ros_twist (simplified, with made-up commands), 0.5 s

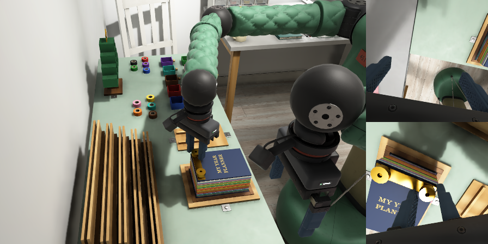R 819 165 92, 0 0 -100, 54 -84 0, 32. L 745 478 256, -1 0 -100, -8 -100 0, 110. Camera 1006 752 684, -19 -76 -62, -97 24 1

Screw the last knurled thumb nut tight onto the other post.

right_twist: {linear: {x: 0.000, y: 0.000, z: 0.000}, angular: {x: 0.00, y: -0.01, z: -0.76}}
right_gripper: {position: 0.016}
left_twist: {linear: {x: 0.000, y: 0.000, z: 0.000}, angular: {x: 0.00, y: 0.00, z: 0.00}}
left_gripper: {position: 0.110}
